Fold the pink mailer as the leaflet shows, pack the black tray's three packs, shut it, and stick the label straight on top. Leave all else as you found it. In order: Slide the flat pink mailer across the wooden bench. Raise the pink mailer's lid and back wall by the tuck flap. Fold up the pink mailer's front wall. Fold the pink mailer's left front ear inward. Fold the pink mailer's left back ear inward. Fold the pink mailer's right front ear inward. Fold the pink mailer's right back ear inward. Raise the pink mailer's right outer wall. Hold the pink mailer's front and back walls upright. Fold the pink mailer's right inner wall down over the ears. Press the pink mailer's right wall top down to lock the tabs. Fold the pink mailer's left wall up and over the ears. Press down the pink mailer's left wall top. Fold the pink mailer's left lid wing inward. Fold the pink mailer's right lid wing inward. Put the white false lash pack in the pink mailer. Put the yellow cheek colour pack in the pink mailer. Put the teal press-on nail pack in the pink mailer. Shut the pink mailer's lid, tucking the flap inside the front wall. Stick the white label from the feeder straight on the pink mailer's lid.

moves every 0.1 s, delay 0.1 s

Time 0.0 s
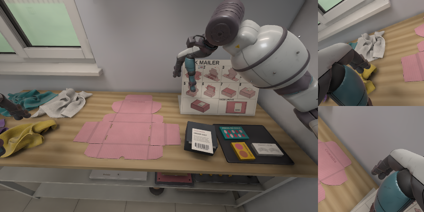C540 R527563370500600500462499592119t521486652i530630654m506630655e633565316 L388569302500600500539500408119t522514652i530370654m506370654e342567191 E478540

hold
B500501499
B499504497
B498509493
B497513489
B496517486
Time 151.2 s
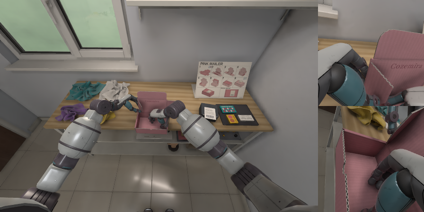C550 R495681362500600500417500556056t521520653i530596654m506596654e594641267 L464655375571571498498500400028t521466654i529417654m506418654e387641244 E501550

L504501502t502482495i500512497m500508498
L504501501t502486496
L504501501t501490497i500509497m500506498
Ri501496500 L505501501i500507498m500505498
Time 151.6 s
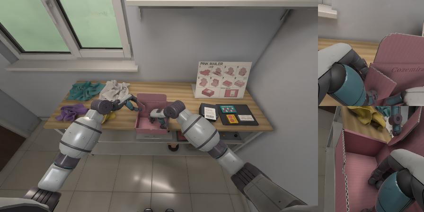C550 R495681362500600500417500556056t521519653i530596654m506596654e594641267 L465655375571571498498500400009t521454651i529425653m506424653e387641244 E501550

L505501501m500505499
L504501501i500505499
L504501501t502494499
Ri502496501 L505501501i500504499m501504499
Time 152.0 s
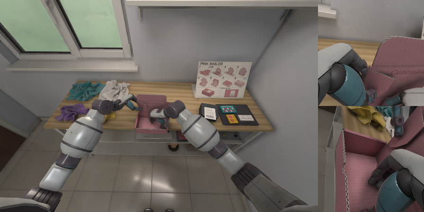C550 R495681362500600500417500556056t521520653i530596654m506596654e594641267 L466655376571571498498500400003t520452650i529429652m506427653e388641245 E501550

L505501500t502494499i500505499
L505501500m500504499
Lt503493498i500506499m500505499
hold
Lm500505498
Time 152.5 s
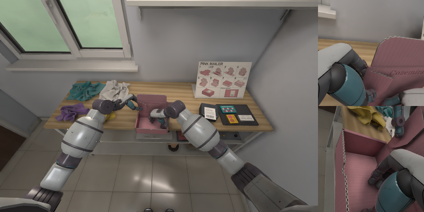C550 R495681362500600500417500556056t521520653i530595655m506596655e594641267 L467655376571571499498500400002t520451651i529429653m506428653e389641245 E501550

Ri501497500 Lt503492498i500506498m500505498
Rm500503500
Lt504492498
hold
Lt503494499i500505499
Lt501498500i500502500m500501500
Ri502497500 L504502501t500501500i500499500m500499500
hold
Rm499502501 L503502502i500499500m500499500
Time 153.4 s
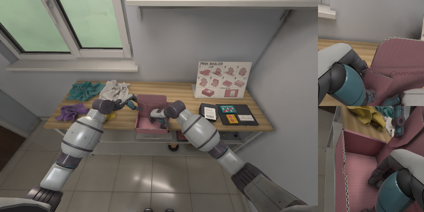C550 R495681362500600500417500556056t521520653i530596655m506597654e594641267 L467655376571571499498500400003t519452652i529429653m505428653e389641245 E501550

Lt501500500i500499500m500499500
Rm499501501 L501502502t501502500i500497500m500497500
L501502502t501510500i500492500m500492500
Ri501497501 L500502502t502517501i500486501m500486501
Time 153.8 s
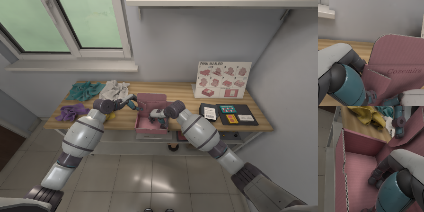C550 R495681362500600500417500556056t521520653i530596654m506597654e594641267 L467655376571571498498500400008t519454652i529426653m505425653e389642246 E501550

L498502501t503521501i500481501m500487501
L495501501t503523500i500484500m500489500e500501498
L494501500t503522499i500489500m500490500
Ri501497500m499500500 L493501500t502520499i500492500m500490500
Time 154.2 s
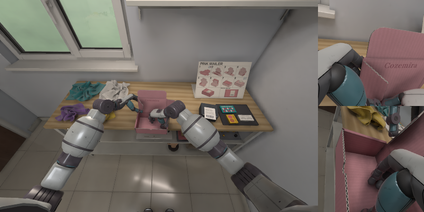C550 R495681362500600500417500556056t521520653i530596655m506597655e594641267 L466655376571571498498500400048t522477652i529406654m505410654e389642245 E501550

L487501499t500508501i500492501m500489501
L480501497t498502501i500490500m500489500
Rm499500501 L472501495t498501501i500489500m500489500
L466502494500500499500t499505501i500489500m500489500
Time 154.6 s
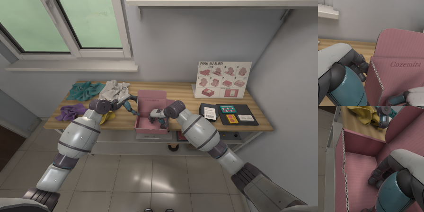C550 R495681362500600500417500556056t521520653i530596655m506597654e594641267 L461654375571571498498500400077t522493653i529395655m505397655e386640243 E501550

L461508490500500495500t500509500i500489500m500489500
Ri500497500 L462517484499500491500t500510500i500490500m501489500
L472527480499500486500t500510500i500491500m501489500
L485535479499500483500t500510499i500492499m500489500e514513469
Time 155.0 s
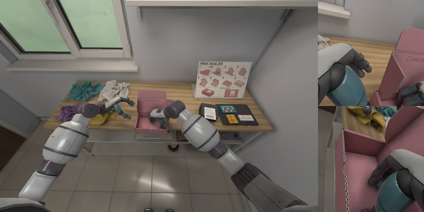C550 R495681362500600500417500556056t521520653i530596654m505597654e594641267 L447657370575566498498500400099t521501653i530380655m505383655e378637234 E501550

L499538482499500484500t500510498i500490497m500490499
Rm500500501 L510535487499500488500t500510496i500489495m500490497
L519529493499500494500t500512495i500488494m500489495
Ri501497501 L525522498t500512493i500489493m500489494
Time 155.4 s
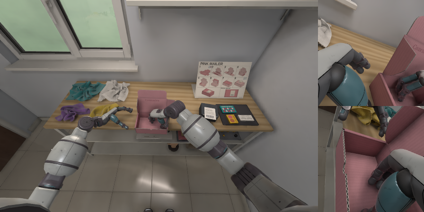C550 R495681362500600500417500556056t521520653i529596654m505597654e594641267 L445670362587549498498500400119t521514651i530368652m506369653e386643224 E501550

L527514500500500500500t500511493i500489492m500489493
L528510500t501511493i500489491m500489492
Rm501500500 L528507500t498508495i500493495
Ri501498500 L527505500t500505497
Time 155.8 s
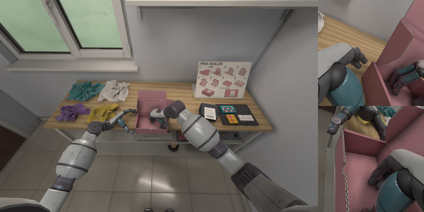C550 R494681362500600500417500556056t521520653i530596655m505596655e594641267 L456677361588547498498500400119t522529643i530354642m506355645e393647223 E501550

L516503501i500500501
hold
L500501501
hold
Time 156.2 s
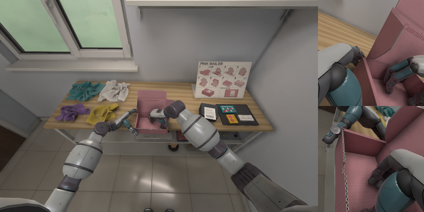C550 R494681362500600500417500556056t521520653i530596655m506597654e594641267 L463678361588547498498500400119t521534640i530351641m506351642e396648224 E501550

hold
hold
Rt500498500i501501500m500503500 Lt500496502i500505503m500503503
Lt500492505i500508506m500507506
Ri501501500m500503501 Lt500492505i500510507m500510507
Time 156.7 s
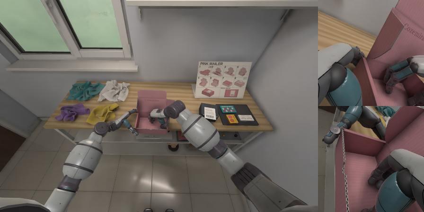C550 R495681362500600500417500556057t521519653i530597654m506597654e594641267 L463678361588547498498500400119t521532641i530354643m506352644e396648224 E501550

Rt500497500i500501501m500503501 Lt500502499i500508506m500511507
Li500500499m500511507
Rt501497500i500502501 Lm500511505
Rt501499500m500503501 Lt501493503i500509504m500500499
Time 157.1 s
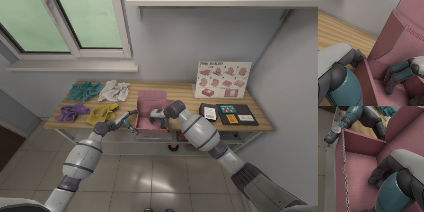C550 R495681362500600500417500556060t521517653i530597654m506598654e594641267 L463678361588547498498500400119t521533641i529357646m506366653e396648224 E501550

Rm500504501 Lt501485507i500515507m500501498
Rt500501500 Lt501479508i500519507m500504498
Ri500502501 Li500518506
Ri500503501 Lt501484505i500519507m500506502
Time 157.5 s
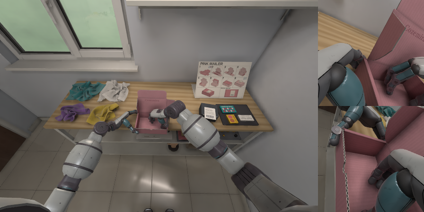C550 R495681361500600500417500556060t522517653i530597654m506598654e594641267 L462678361588547498498500400119t520522646i529363648m506368651e396648224 E501550

Rm500504502 Lm500506502
hold
Ri501504501 Lt502488503
hold
hold
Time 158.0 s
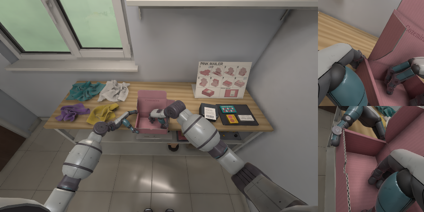C550 R495681362500600500417500556060t522517653i530597654m506598654e594641267 L462678361588547498497500400119t521519648i529360648m506368652e396648224 E501550

Ri501505501m500505501 Lt501490502m500507501
Rm499505501
Rm499505501
Rm499505502
Ri500505501
hold
R501504496i501506501
R501483491i501506501 Lt501492502m499508502
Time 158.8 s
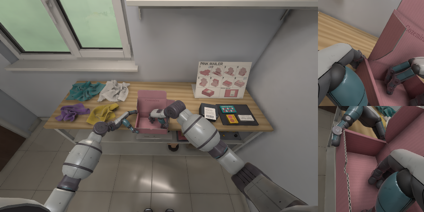C550 R495681361500600500417500556061t522517653i529598655m505599655e594641267 L462678361588547498497501400119t521519647i530360648m506368652e396648224 E501550

R500462489
R502446489499501499500i500498499m501498499
R513453488499503502500i499496499m501496498 Lt497491502
R531466488499506506500
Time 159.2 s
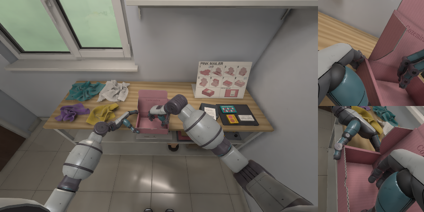C550 R496665356502600498417503556064t522517653i530602655m505602656e596639269 L463678361588547498498501400119t523520648i530361649m506369653e396648223 E501550

R547478490499509510500
R555487490499511512500i500499500m500499500
R555491492498513512500
R550493495497513513500e530496455
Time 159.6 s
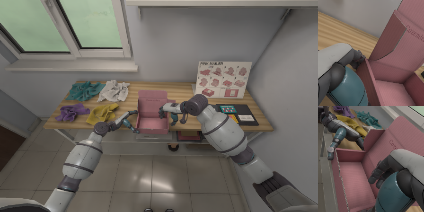C550 R514655352488599499426492567061t522517653i530599655m506599654e611637258 L463678361588547498498501400119t522520648i529361649m506369653e396648223 E501550

R541495499497513513500 Lt497492502
R532498503496514512500
R523499507494515511500
R516501509493514511500
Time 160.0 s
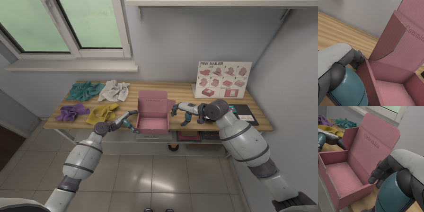C550 R530652353470595498443484581061t522517653i530599655m506599654e620636242 L463678361588547498498501400119t521520647i529361649m506369653e396648223 E501550

R511503511493514511500
R508503512493514510500
R506503512493514510500
R506502513493514510500 Lt497492501i501520506
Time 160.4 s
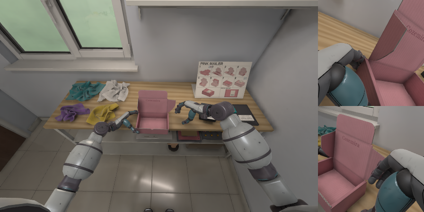C550 R533652357454589496463485592061t522517653i530599655m506599654e618638237 L463678361588547498498501400119t521520647i530361649m506369653e396648223 E501550

R506503512493513510500 L500502500499500500500
R506503512493514510500
R506504513493514510500
R505503516493514510500 L500501499
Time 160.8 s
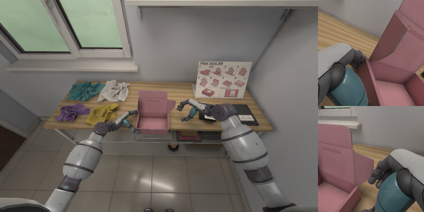C550 R535653363440580497484492598061t522517653i530599655m506599654e612642235 L463678361588547498498500400119t521521647i531364649m506369653e396648223 E501550

R504503525493512509500
R501503538495510508500
R499503548497507505500
R496503553
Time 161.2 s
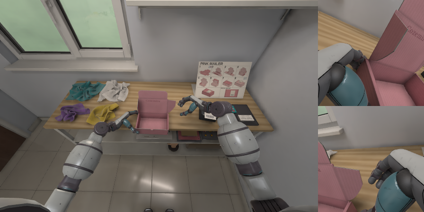C550 R536653376430571500501500600061t522517653i530599655m506599654e604646240 L463678361588547498498500400119t520521647i531364650m506369653e396648223 E501550

R495502543
R497501522
hold
Lt499492502i498518506m500507501
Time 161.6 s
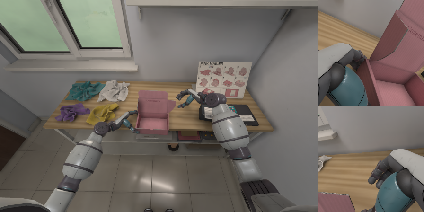C550 R535654389429571501502501600061t522517653i530599655m506599654e599644254 L463678360588547498498500400119t521521647i531364650m506370653e396648223 E501550

hold
hold
R500501500
R500500498
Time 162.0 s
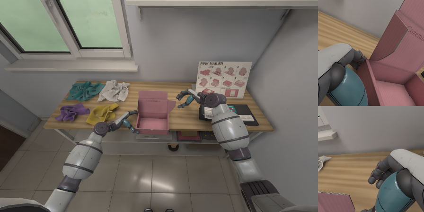C550 R535654389430571501502500600061t522517653i530599655m506599654e598645254 L463678360588547498498500400119t521521647i530363650m507370653e396648223 E501550

hold
hold
hold
R489503513496501500500t500501500i500498500m500498500
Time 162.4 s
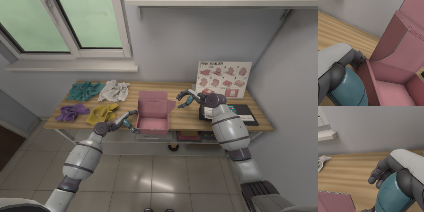C550 R535653389430571501502500600061t522517653i530599655m506599654e599645253 L463678361588547498498500400119t521521647i530363650m507370654e396648223 E501550

R479505522494502500500t500505500i500495500m500495500
R478501509i500495500m500495500
R486497485500501500500t500504500i500495500m500495500
R495494469503501500500t500503500i500496500e501510470
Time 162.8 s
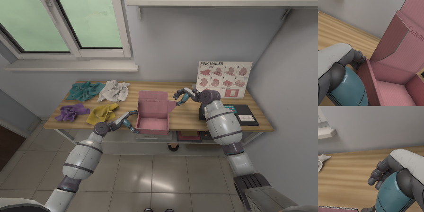C550 R528654392430571498504506600052t521522653i530594655m506594654e594644259 L463678360589546498498500400119t521521647i530364650m507370654e397648222 E501550

R501493464504500500500t501504500i500496500e504510465 Lt499491502i499517505m498506501
R499498465503500500500t502511499i500492499m500496499e505508465
R495503467502500500500t502516498i500489498m500494499
R486506472t500496501i500502500m500501500
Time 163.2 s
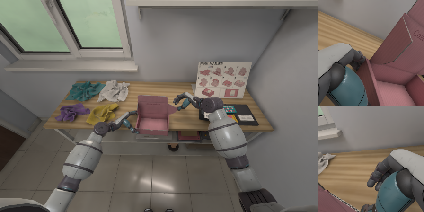C550 R527653378430571503504501600037t521531652i530587654m506590654e595648247 L463678360588547498497500400119t521521646i530364650m506370654e396648223 E501550

R479506478t500489502m500503501
R471502491t500485502
R469499502t501489501
R479498506t502492500
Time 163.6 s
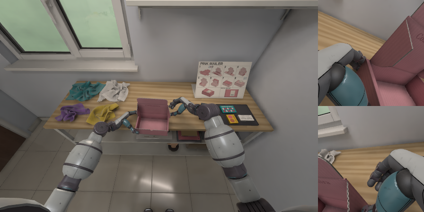C550 R518654371430571503504500600045t520525653i530591654m506591655e592651239 L463678360588547497497500400119t521521646i530365650m506370654e396648224 E501550

hold
Rt503498500
hold
Rt502501500
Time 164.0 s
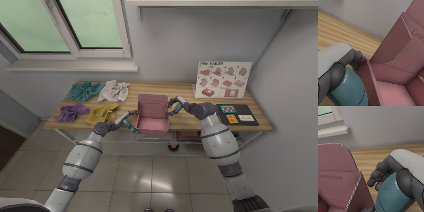C550 R515654372430571502504501600051t521520653i530591654m506591655e589651241 L463678360588547498497500400119t521521646i530365650m506370654e396648223 E501550

R499501501t502502500
R498501501t501504500i500497500m500496500
R496500500t500506500i500495500m500495500
R494500500m500495500
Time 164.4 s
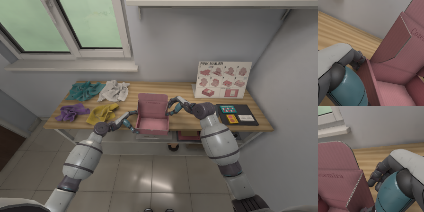C550 R514654372430571502504501600047t522521653i530589654m506589655e589651241 L463678360589547498498500400119t521521646i530365650m506370654e396648223 E501550

R493500500t500505500i500495500m500495500
R493501500t500505500i500495500m500495500
R493500499t500505500i500495500m500495500
R494500500t500505500i500495500m500495500
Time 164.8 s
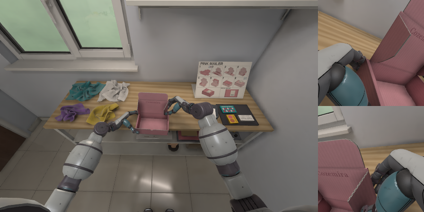C550 R512654372430571502504501600035t521527653i530583655m506583655e588652242 L463678360588547498498500400119t521521646i530365650m506370654e396648223 E501550

R495501500t501505500i500495500m500495500
R496501501t501499500i500495500m500495500
R496501501i500501500m500495500
R496500501t501505499i500498499m500499499
